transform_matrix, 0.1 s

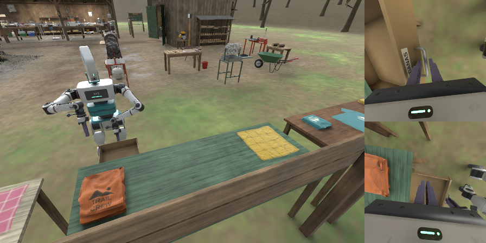R 552 -98 1011, 21 0 -98, -98 -1 -21, 6. L 382 109 705, 42 1 -91, -91 -2 -42, 26. Base. Camera 1860 266 1884, -78 29 -55, 35 94 1
right matrix: 0.014 -0.977 0.211 0.552 -1.000 -0.014 -0.001 -0.098 0.004 -0.211 -0.978 1.011; gripper: 0.006
left matrix: 0.021 -0.905 0.424 0.382 -1.000 -0.017 0.013 0.109 -0.004 -0.424 -0.906 0.705; gripper: 0.026
base: 0.000 0.000 0.000

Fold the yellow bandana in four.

right matrix: 0.013 -0.977 0.211 0.552 -1.000 -0.014 -0.001 -0.098 0.004 -0.211 -0.978 1.011; gripper: 0.008
left matrix: 0.021 -0.905 0.424 0.379 -1.000 -0.017 0.013 0.108 -0.004 -0.425 -0.905 0.707
